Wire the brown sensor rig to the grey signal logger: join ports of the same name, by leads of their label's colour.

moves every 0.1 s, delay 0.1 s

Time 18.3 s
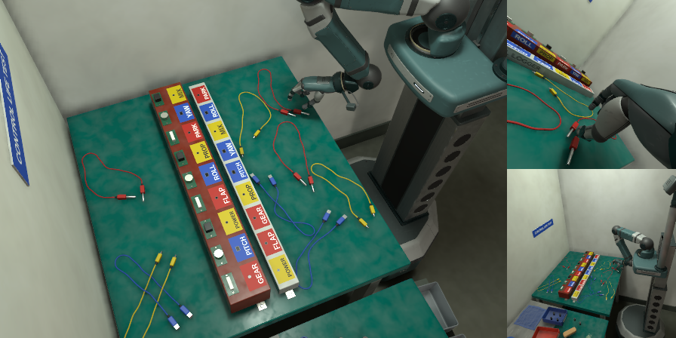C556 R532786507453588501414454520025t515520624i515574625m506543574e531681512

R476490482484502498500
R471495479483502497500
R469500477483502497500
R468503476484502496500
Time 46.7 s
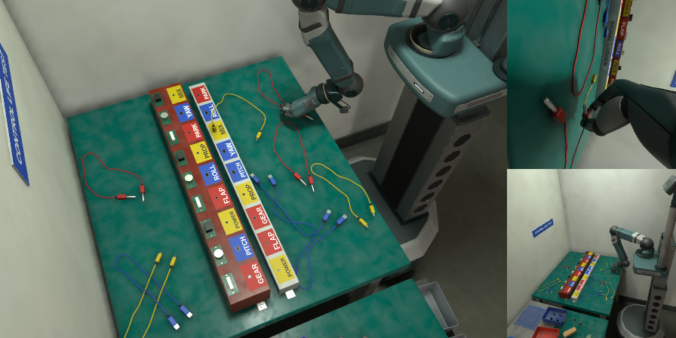C556 R523797510447563557427500432002t516535624i516559625m507544564e531681504

R478483504
R466483507501501501500
R457487509
R453490510501501500500
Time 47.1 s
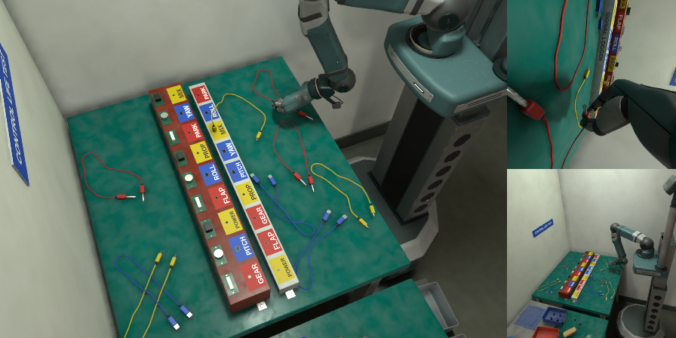C556 R514792512447562557427500432002t516535624i516559625m507545563e532672504

R452492510500501500500
R451494510500501501500
R451496509500501501500
R451498509
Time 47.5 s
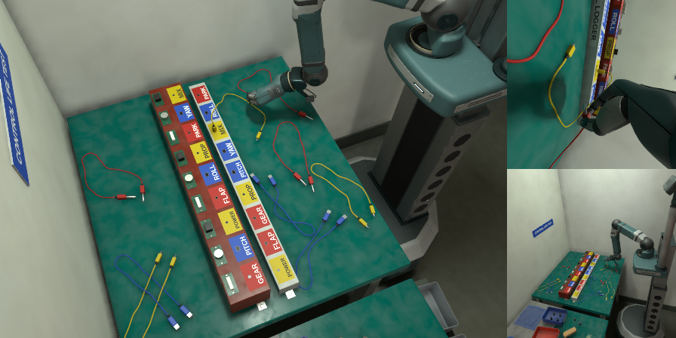C556 R493788516448561559425500434002t516535624i516559625m507545563e534664506

R451500509501501501500
R452502509
R454504508
R460507507
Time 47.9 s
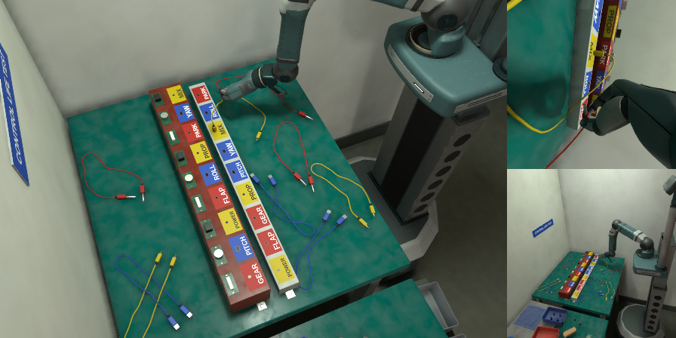C556 R474788520448560560424500434002t516535624i516560625m507545563e534666508

R467508505501500501500
R477511503
R487511501
R494507500
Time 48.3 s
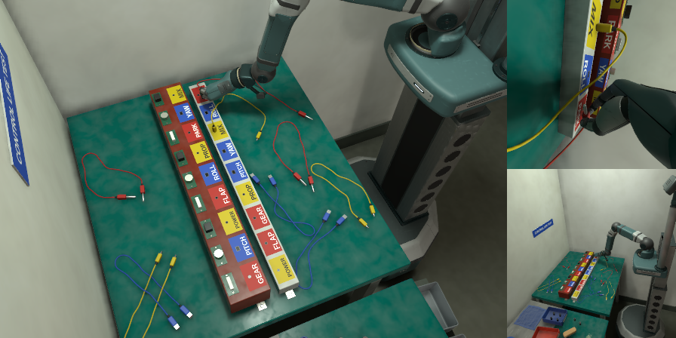C556 R456792523448559561424500435002t516535624i516560625m507545563e532674509

hold
hold
hold
hold
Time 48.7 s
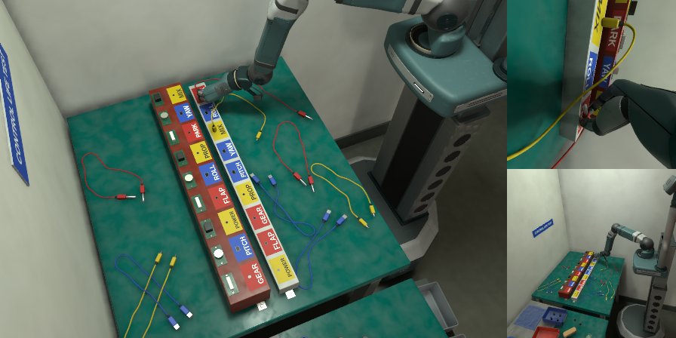C556 R454793523447559561424500435002t516535624i516559625m507545563e532676509

R500499500494503496500t500506498i501492497
R499499501488507492500i501493498
R498499501487508490500t500505499
R498499501487509490500t501504499i501494498
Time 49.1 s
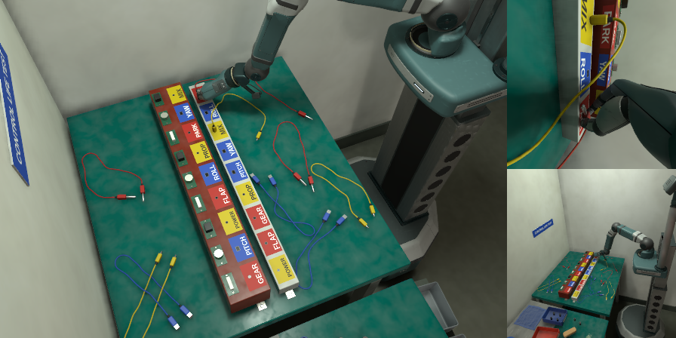C556 R455794523456569557420499440002t515535624i516560625m507545563e532674509

R497499501487510491500i500494498m500500501
R498500501487511492500t502504499
R498500502487512493500
R498501502487512494500t503504499i501495498m500500501
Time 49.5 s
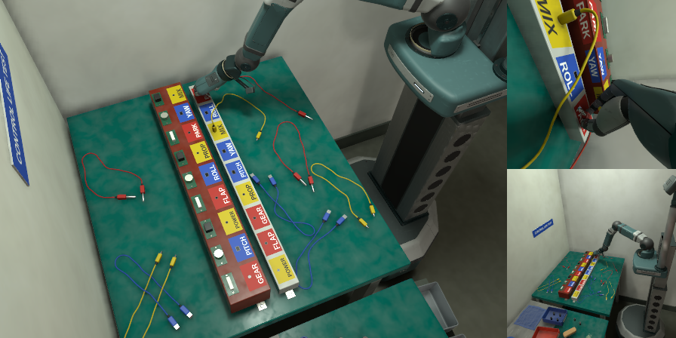C556 R454793524474584547412499453003t514535624i516560625m507545564e533670510

R498501502487513495500
R499502501487513495500t504504499i501495499m500500502
R499502501488513496500
R499502502488514497500
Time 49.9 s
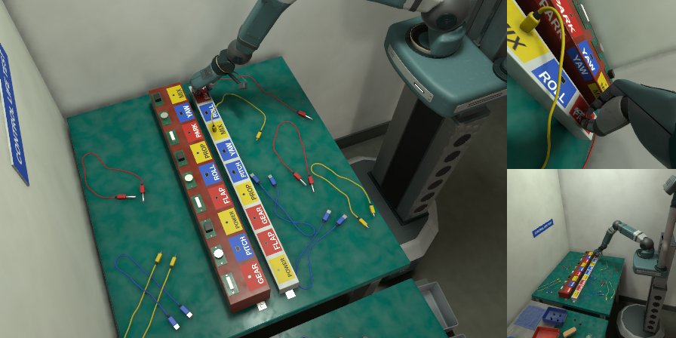C556 R454793524489594533404499471003t514535624i516560625m507544565e533669511

R499502502488514498500
R500503502488514498500
R500503503488515499500
R500503503489515499500
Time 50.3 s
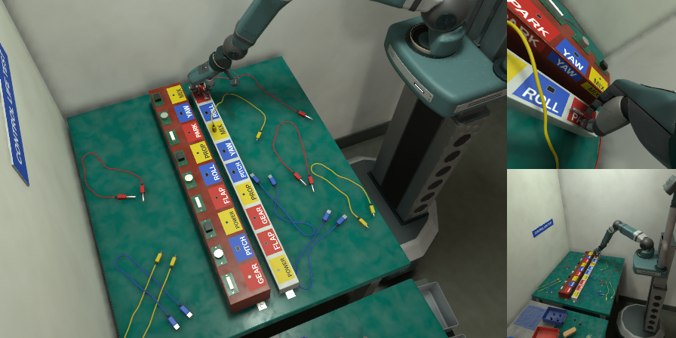C556 R454793524498598518400499493003t515534624i516560625m507544566e534669512

R501503503489515500500
R501503503489515501500
R501503503489515502500
R501503502489515502500
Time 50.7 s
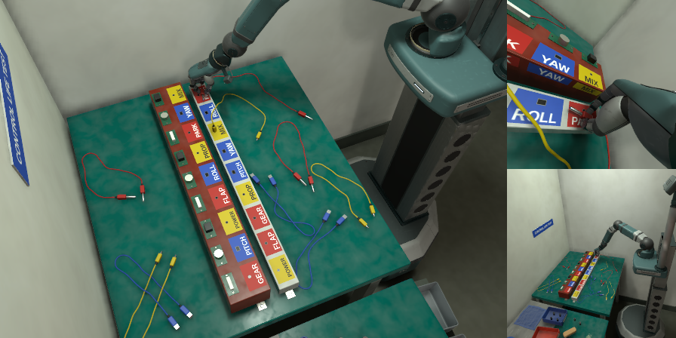C556 R454793524499600501401499516003t516534624i516559625m507544566e534669514

R501503502489515503500
R501503503490515503500
R502503503490515504500
R502503502490515505500
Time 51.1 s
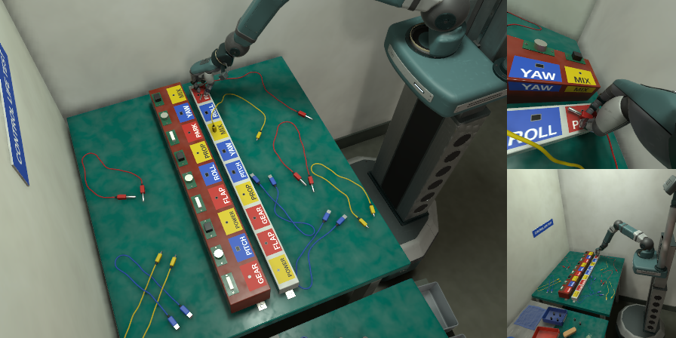C556 R454793525494599486407499538003t516534624i516559625m507544566e534669515

R502503501490514506500
R502504501490514506500
R502504501489514507500
R503504501490514508500
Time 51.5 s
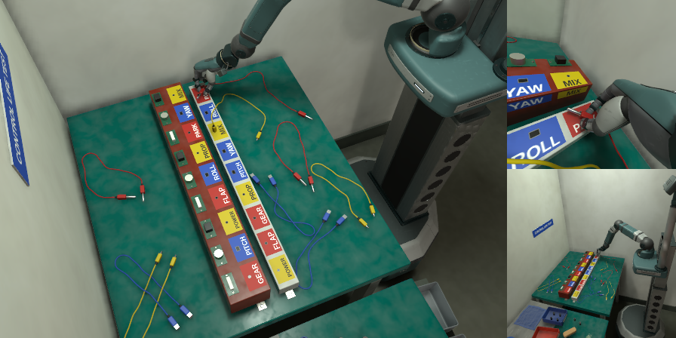C556 R454793525481594473418499557003t516534624i516559625m507544566e534669516

R503504501490513509500
R503504500490512510500
R503505500490512510500
R503505501490511510500
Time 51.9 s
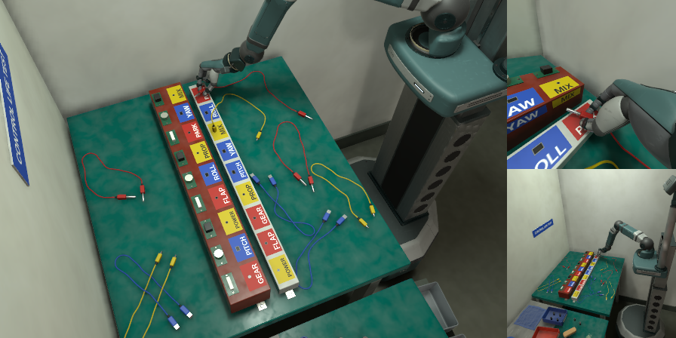C556 R454793525462586465431499572003t517534624i516559625m507544566e534671517

R503505500490510512500
R503505500490510513500
R503505500490509513500t499504499
R503505500491508514500
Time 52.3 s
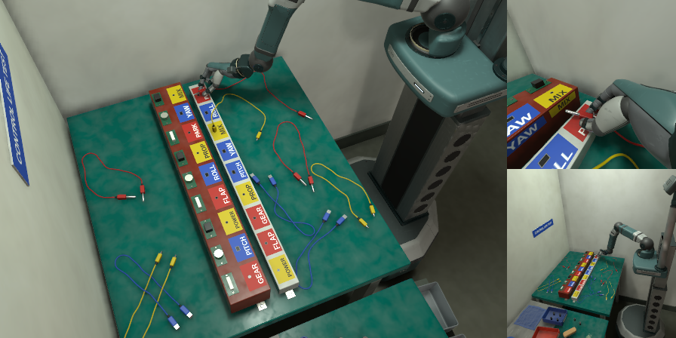C556 R455793525445573460441500581003t517534624i516559625m507544566e533675517

R503505500491507515500
R503505500491506515500
R502505500491505516500
R502505500492504515500
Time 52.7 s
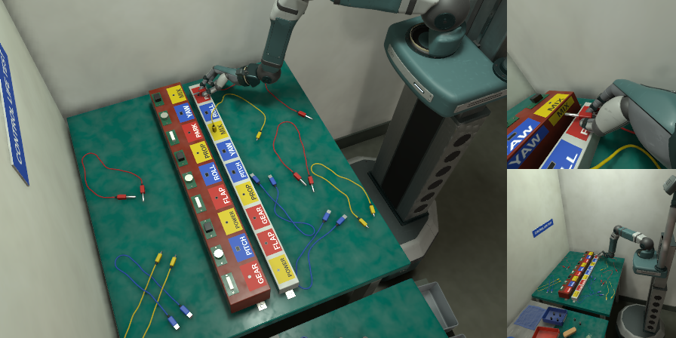C556 R455794525425551458452500587003t517534624i516559625m507544566e532684518

R502504500495502509500
R501502500
R501501500500500501500
hold
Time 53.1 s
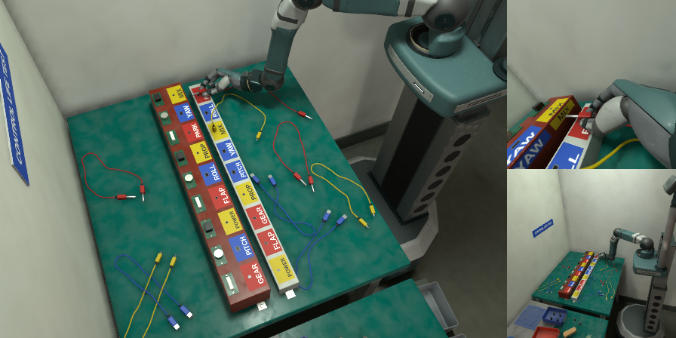C556 R455794525418539458454500589003t517534624i516559625m507544566e532691518

hold
Rt499506499i500494498
Rt500509498i501491497m500500499
R500498500m500500498
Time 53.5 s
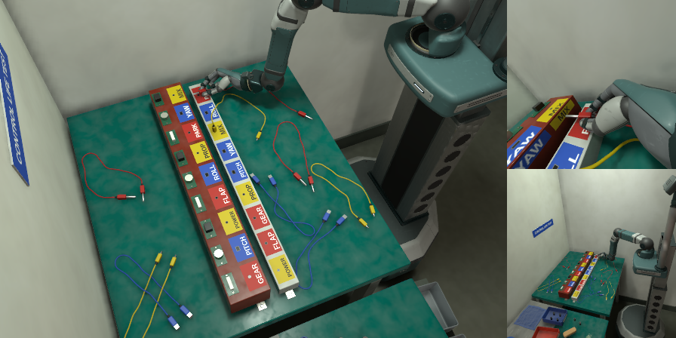C556 R455794525418539458454500589003t517534624i516559625m507544566e532691518

R500493500t500510497i502490497
R500484500m500500498
R500479500
R500485500
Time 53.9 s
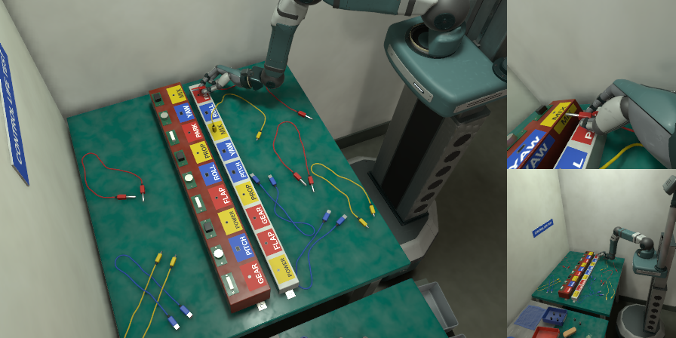C556 R455790525418539458454500589002t516535624i517558625m507545564e532687518

hold
hold
R499497499507498498500t500511496i501489496
R499493499514495496500t500513496i501488495
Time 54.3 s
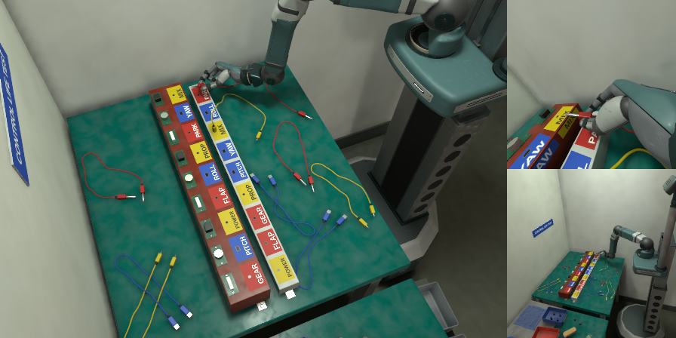C556 R455787525418539458454500589002t516535624i517559625m507545563e532684518

R499492499516494495500i501487495
R499494499516494495500
R498494498517494495500
R498495498517493495500
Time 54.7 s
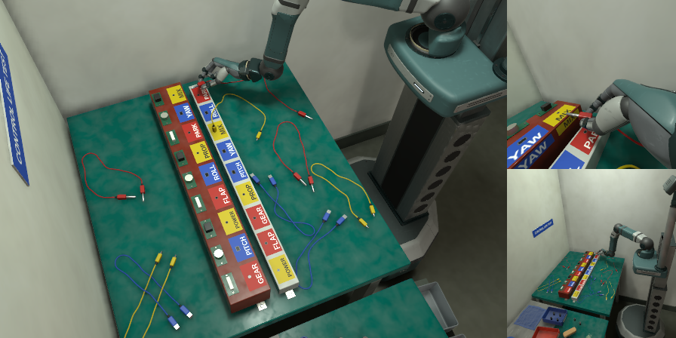C556 R455785525424554462447483583002t516535624i516558625m507544563e533679518

R498496498516493495500
R498496498516493495500
R497496498516493496500
R497496498516493496500
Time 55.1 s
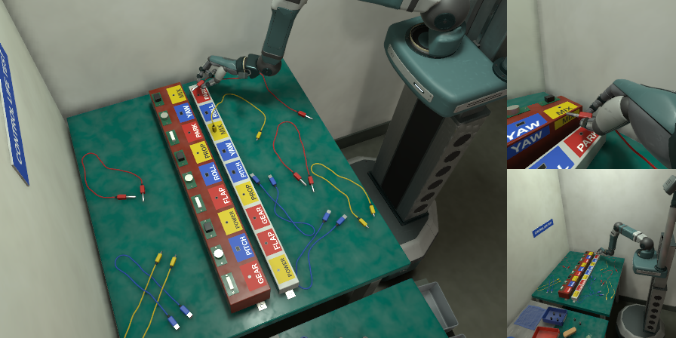C556 R454783525432568471437468571002t516535624i516558625m507544563e533675517

R498496497516493495500
R498496497516493495500
R498496497516493496500
R498497497516492496500
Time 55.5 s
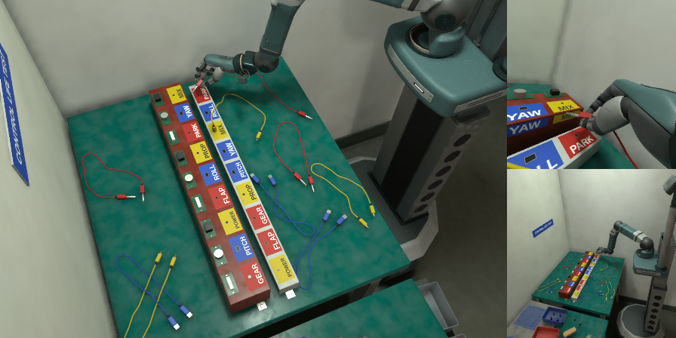C556 R453782524441579484427456552002t516535624i516558625m507544563e534671516

R498498497516492495500
R498498498516492495500
R498498498516492496500
R498498497515492496500
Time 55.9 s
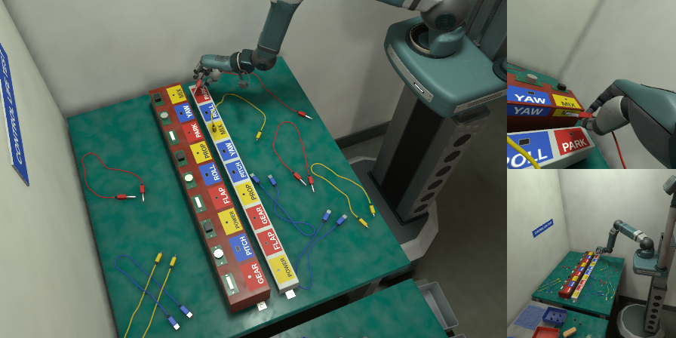C556 R453781524447585496419451533002t516535624i516558625m507544563e534669514

R498498497515492496500
R498499498516492496500
R498499498516492496500
R498499497516492496500
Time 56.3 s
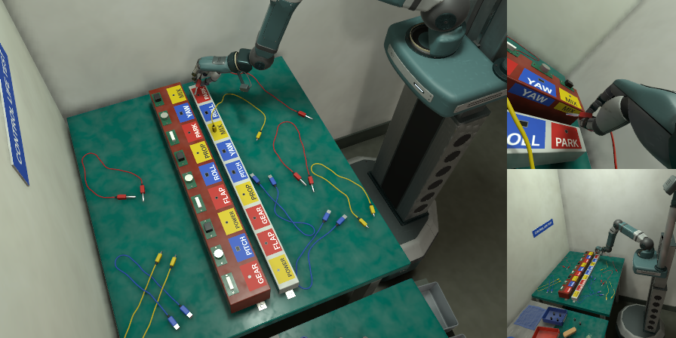C556 R452781523452587513413451508002t516535624i516558625m507544563e534667513

R498499497515492497500
R499500497515492497500
R499501497516491496500
R499501498516491496500
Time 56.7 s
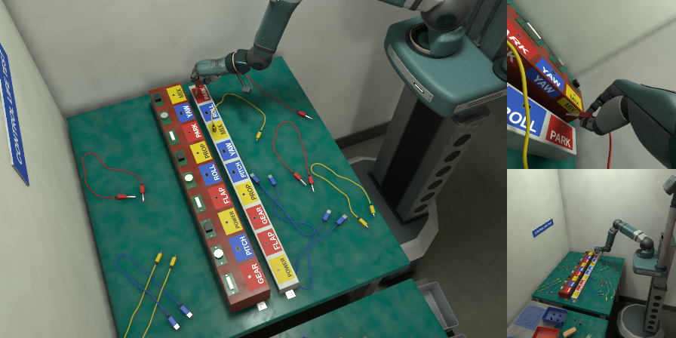C556 R452781523454584527411456486002t516535624i516558625m507544563e534666512

R499501498515492497500
R499501498515491497500
R499502497516491496500
R499503498516491496500
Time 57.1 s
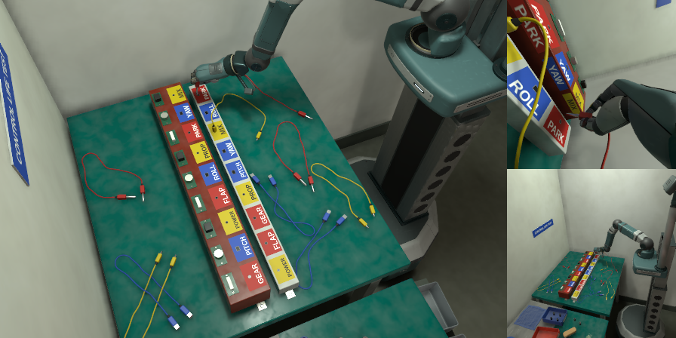C556 R451781522453578541413467464002t516535624i516558625m507544563e534666510

R500505498515491497500
R500505499514492497500
R500503499509495498500
hold
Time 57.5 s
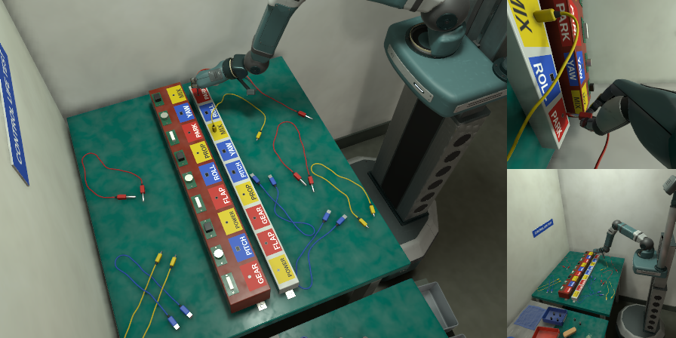C556 R451783522451570552417481448002t516535624i516558625m507544563e534667509

hold
hold
R499501501498501500500
R499504501496502499500
R500505501497502499500
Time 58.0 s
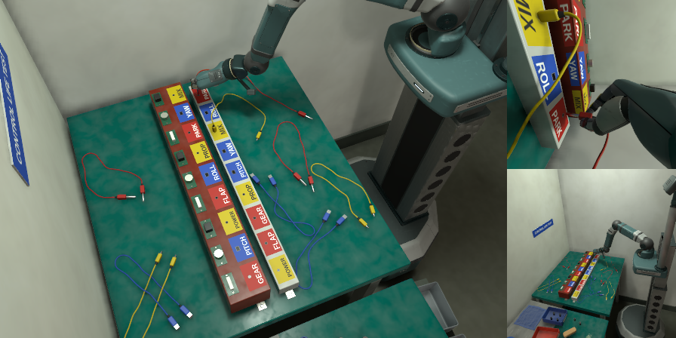C556 R451783522451570552417481448002t516535624i516558625m507544563e534668509

R500504500
R500504500
R500504500
hold
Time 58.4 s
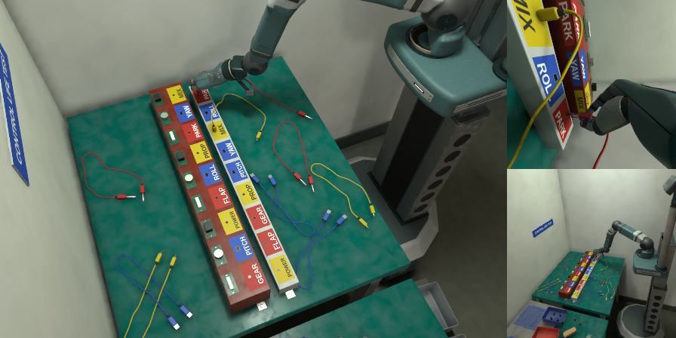C556 R451785522453572550416480450002t516535624i516558625m507544563e533669509

hold
R501498500
R501494500
R500494500
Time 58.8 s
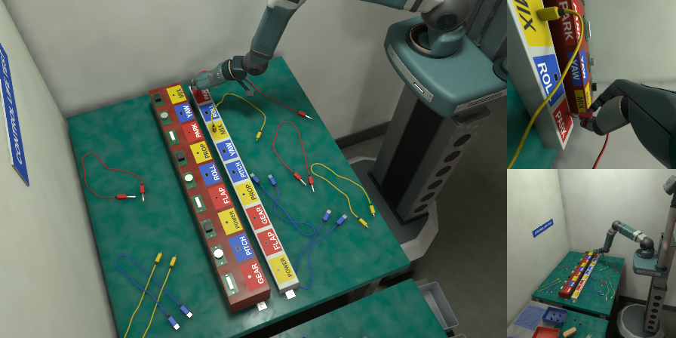C556 R451785522453572550416480450002t515535624i516558625m507544563e533669509

hold
Rt500514495i502488496
hold
hold
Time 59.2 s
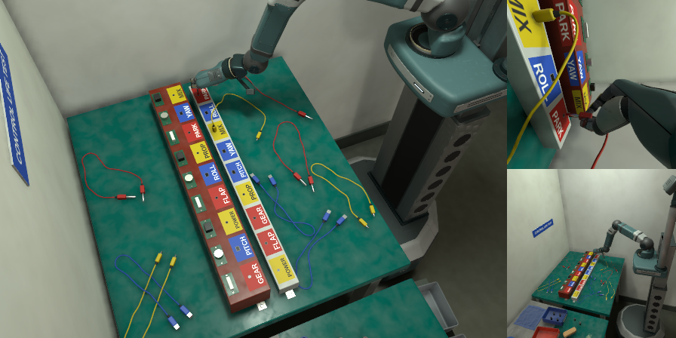C556 R451783522453572550416480450002t516535624i516558625m507544563e534667509

hold
R501501500
R502503501
R502504501
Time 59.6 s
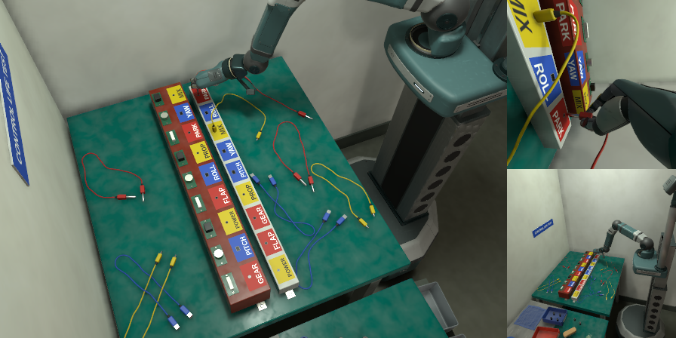C556 R451783522453572550416480450001t516535624i516559625m507544563e534667509

R501504500
R500504500
R500504500
hold
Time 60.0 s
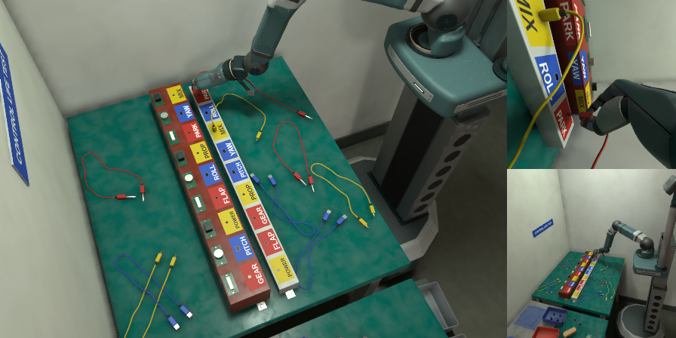C556 R451785522453572551416480450001t515536624i516559625m507544563e533669509

hold
R501498500
R501494500
R500495500
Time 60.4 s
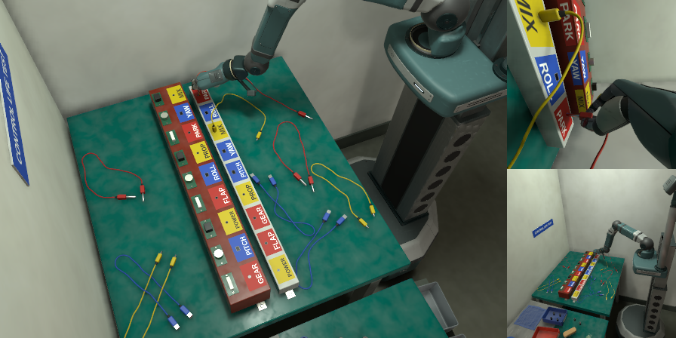C556 R451784522453572551416480450001t515536624i516559625m507544563e533668509

hold
hold
R498500501
R497500502
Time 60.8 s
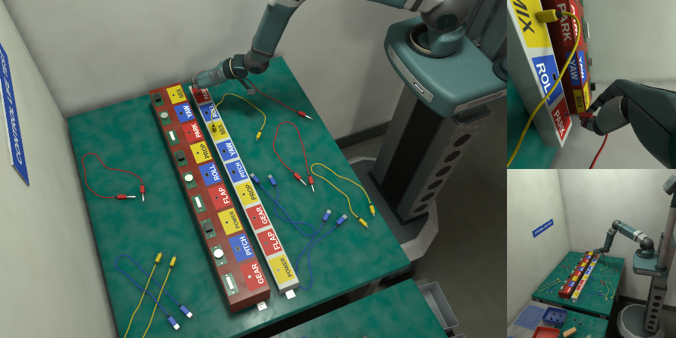C556 R451783522453572551416480450001t515536624i516559625m507544563e534667509

R498502502499501500500
R500503501
R500504500500500500500
R500504500
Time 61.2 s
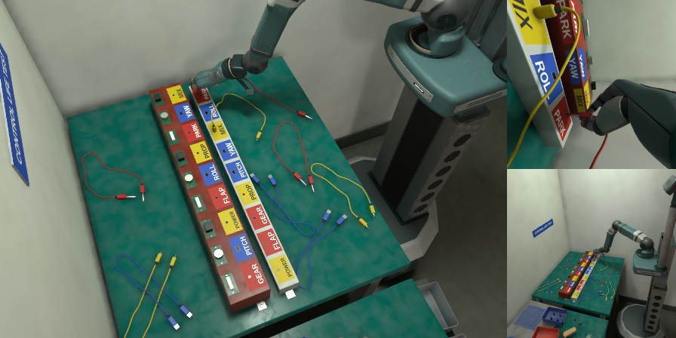C556 R451784523453573550415480451001t515536624i516559625m507544563e533668509

hold
hold
hold
R501501499t502519493i503480492
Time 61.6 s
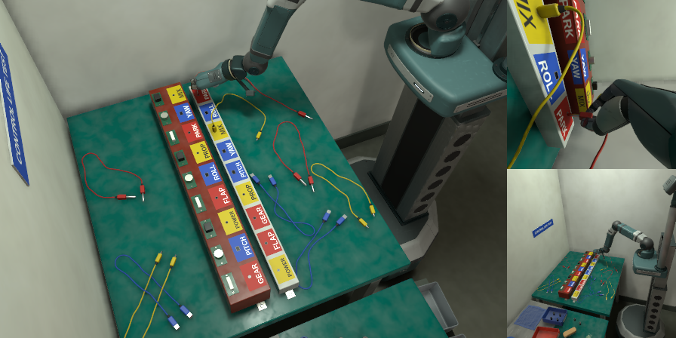C556 R451785523453573550415480451001t515536624i516559625m507544563e533669509

R501503498t503524490i504476489
R502504497i505476489
R502505498
R501505499t503524490
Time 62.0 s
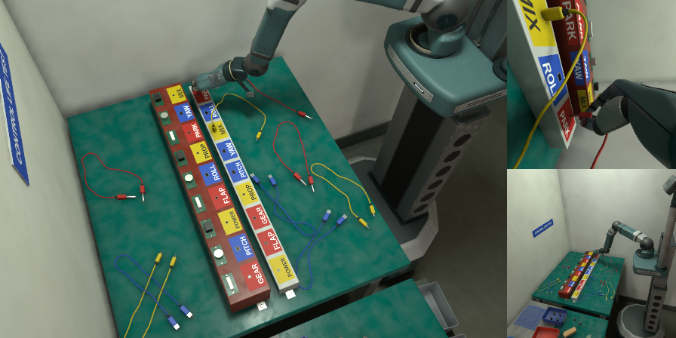C556 R451787522453573550416480450000t515536624i516558625m507544563e533670509

R501505500
R501507500
R501508500
R502509500500500499500
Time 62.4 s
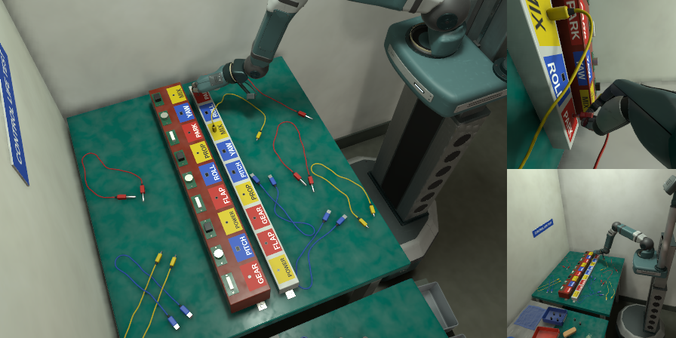C556 R451788522453572550416479450000t515536624i516558625m507544563e533672509

R502509500
R502509500
R503510500
R503512500
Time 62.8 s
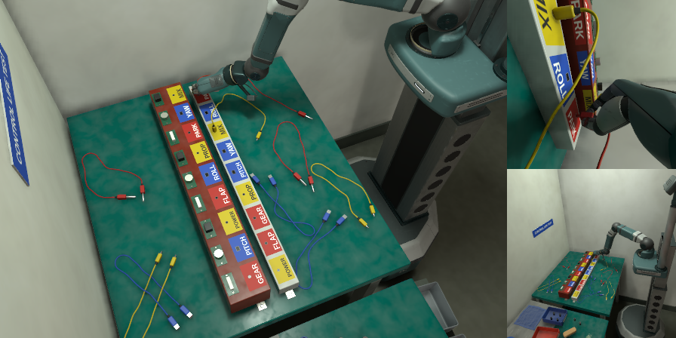C556 R451790522452572550416479450000t514537623i516559625m507544563e532674509

R503513500
hold
hold
hold
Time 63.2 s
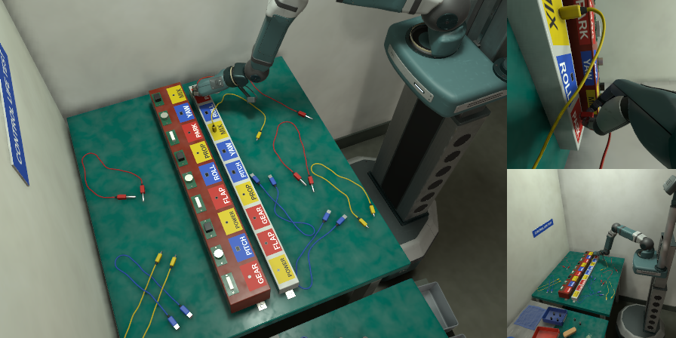C556 R451792522452572550416479450000t513538623i516560625m507544563e532675509

R501505500494503500500t505519493i504477491
R499502501489506500500t505515495i503480493
R499502501487507498500t505512496i502483494
R500502501487507495500t504511496i499485494
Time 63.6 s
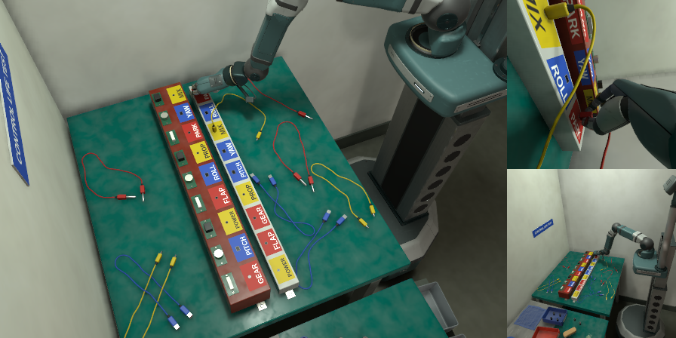C556 R451791522455577545413474458000t514537624i517559625m507544563e532675510

R500501501487508494500t506510497i502487496
R500502501487508495500t506510497i502488496
R500502501487509496500t506509497i502489496
R499502501487509496500t506508498
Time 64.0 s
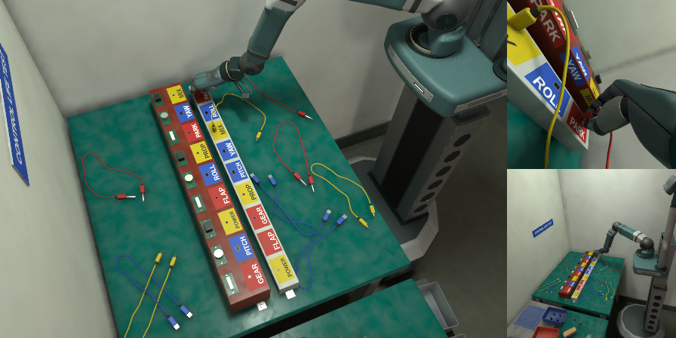C556 R451791522465587534408473473001t513537624i516560625m507544563e533672510

R500502501487509496500t503509498i502489497
R500502501488509497500
R501502500492506498500
hold
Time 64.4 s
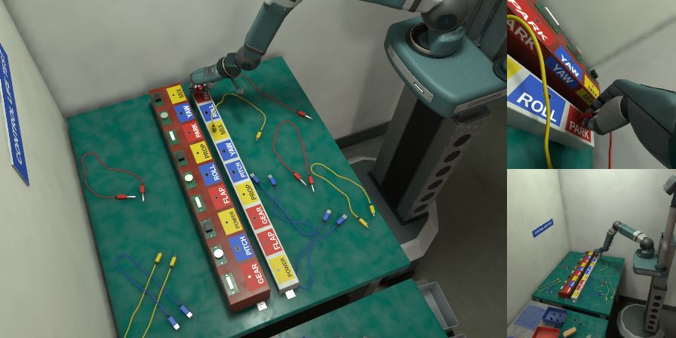C556 R451791522472593522404474490001t512536624i516560626m507544563e533671511

hold
R501505500t504511496i502486495
R502507500t505519493i504478492m500500501
R502509500t505524490i504473488
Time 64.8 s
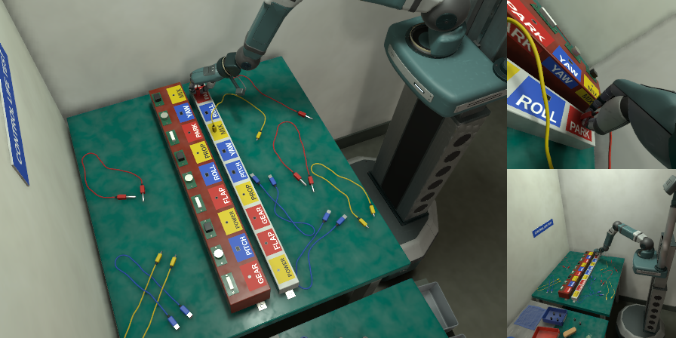C556 R451792522472594522404474491000t512537624i516560626m507544563e533671512

R502510499
R501509498i498475488m500501499
Rt508522491
R502508499500500499500i502474488
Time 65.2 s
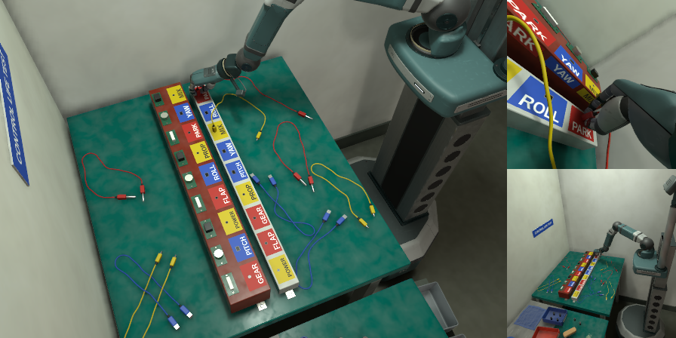C556 R451792522472594521404473491000t508539623i518558626m507545563e533672511

R503508499
R504508500
R505508502
R504508503
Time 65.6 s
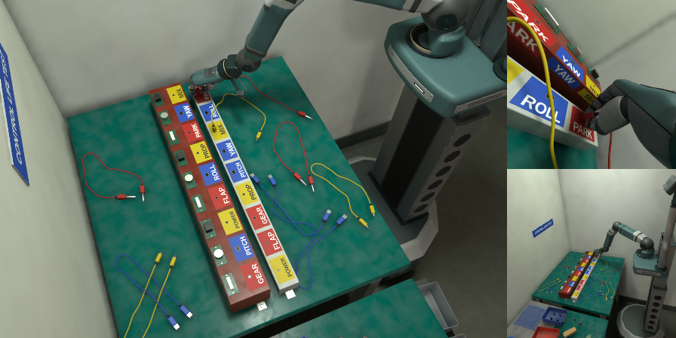C556 R451793522471593521404473490000t507540623i517559626m507546563e533672511

R503508504
R502508504
R501509504
R501509502
R502509501
hold
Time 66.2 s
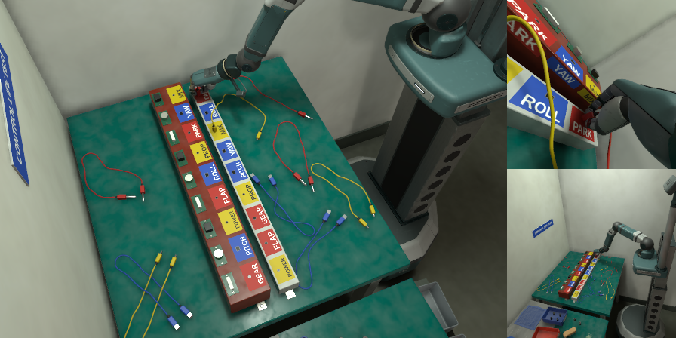C556 R451793522471593522404473490000t507540623i517559626m507546563e533672511

hold
R503510502
R502512502
hold
hold
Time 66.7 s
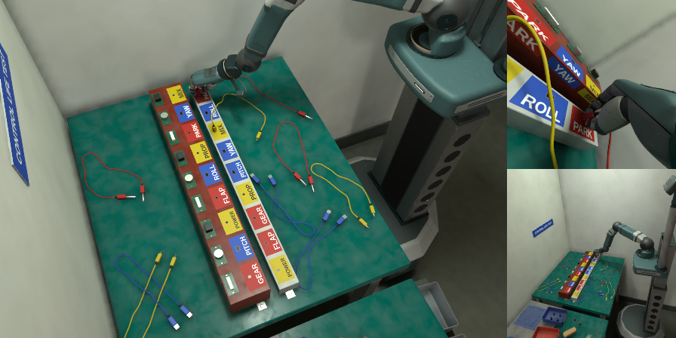C556 R451793522471593522404472490000t507540623i517559626m507546563e533672511

R502507501
R501503500
R501503500t509514495i502481492m500499503
R501503500t509499500i500497498
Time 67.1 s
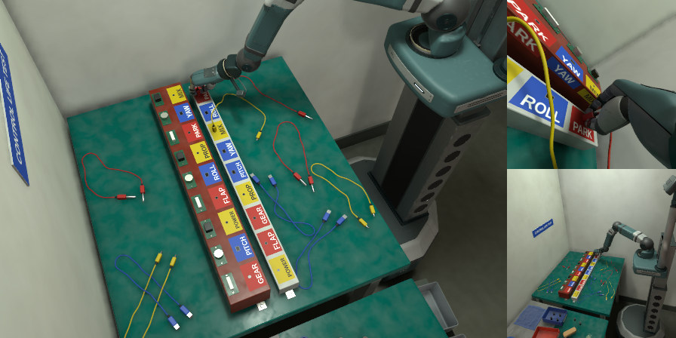C556 R451792522472593521404473490000t507539623i517558626m507546563e533672511

Rt507489502i499507500m499499510
Rt507488502i499509500m499499506
Rt508488501i499509500m499500506
R501503500t508487501m500500505
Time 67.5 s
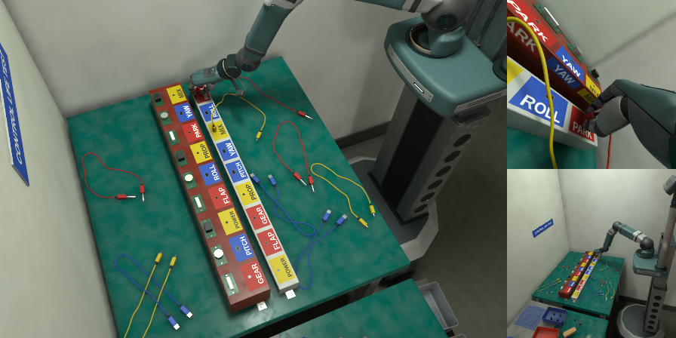C556 R451792522472594521404473490004t510535623i516564625m506544570e533672511

Rt508487501i500501500m500500505
R501503500t507487502m500501506
R503497498t507487502m500501505
R504489497t506488503
